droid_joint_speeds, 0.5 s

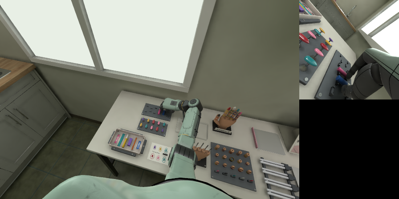R joints -18 32 58 55 -81 -101, 615 364 41, 14 36 -92, -33 89 30, 10, tips 19 35 149, 21 77 150, 8 52 90, -13 48 79. Torso joints 669. Base. Head 41 49. Camera 89 52 847, 50 44 -75, 66 -75 0

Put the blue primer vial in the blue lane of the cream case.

[0.00, 0.01, -0.06, 0.01, 0.03, -0.04, 0.92, 0.000, 0.000, 0.000, 0.001, -0.004, 0.000, 0.000, 0.000, 0.000, 0.000, 0.000, 0.000, 0.000, 0.000, 0.000, 0.000, 0.00, 0.00]
